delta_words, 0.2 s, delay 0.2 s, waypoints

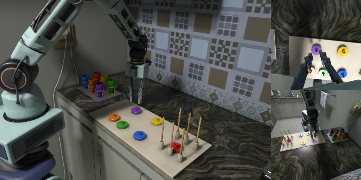R 11 472 935, -1 100 0, 89 1 -46, 30. Base. Camera 560, 1 42 91, 100 -2 0

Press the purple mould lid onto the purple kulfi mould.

R right 3 down 4 near 2 tipaway 0 B500500500
